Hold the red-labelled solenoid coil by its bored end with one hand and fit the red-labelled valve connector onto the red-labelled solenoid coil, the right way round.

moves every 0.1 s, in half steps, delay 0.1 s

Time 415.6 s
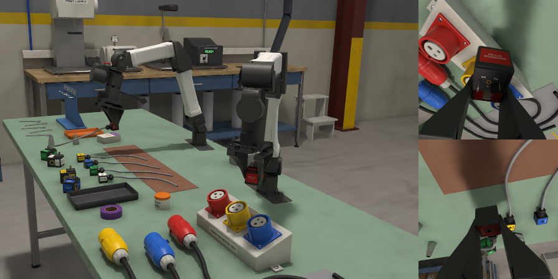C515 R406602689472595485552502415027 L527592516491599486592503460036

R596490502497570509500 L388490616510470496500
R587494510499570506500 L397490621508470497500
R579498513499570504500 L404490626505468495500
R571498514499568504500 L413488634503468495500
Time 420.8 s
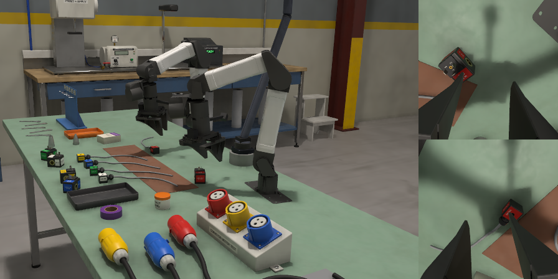C515 R455610701504599516483516403052 L505609610509599507568499427062

R524492532460394466500 L535496480544608511500
R518494531458394471500 L529498479545608517500
R513498530455394473500 L525500478544606521500
R509500527452394478500 L519504479545604525500
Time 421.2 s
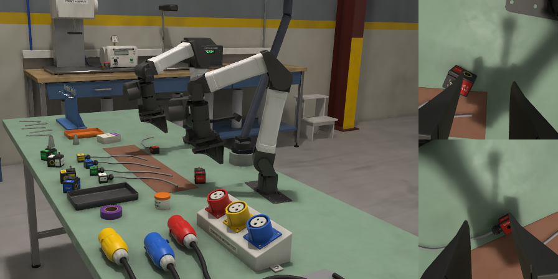C515 R456609705514599505527501404052 L508608607510598520530516406062

R504502522448394482500 L513506480544604531500
R499504518445396487500 L505508483545602535500
R494508513444396491500 L499508484544600541500
R491510510441398498500 L494510487544600545500
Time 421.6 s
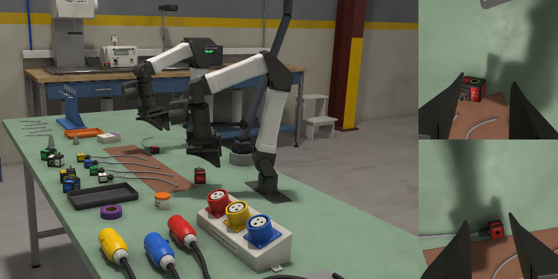C515 R455610708521597492564480426052 L509609603509594532486533407062

R489510504440400502500 L488510488543598549500
R486510498438402506500 L482510491542596554500
R480510491435404513500 L477508494538592558500
R477508486434404517500 L473508496537590563500
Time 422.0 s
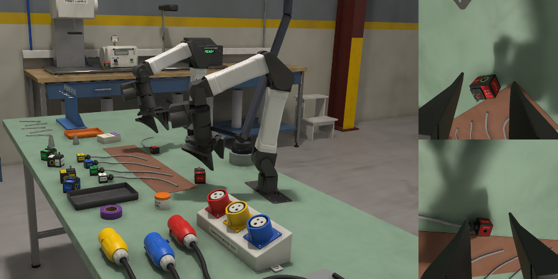C515 R452611709527594480587467464052 L506610601506589545444540427062

R474508480433406522500 L468506501536588567500
R473506474432408528500 L464502504534586569500
R470502469430410532500 L459498509531584574500
R472500466431414536500 L457494511529580576500
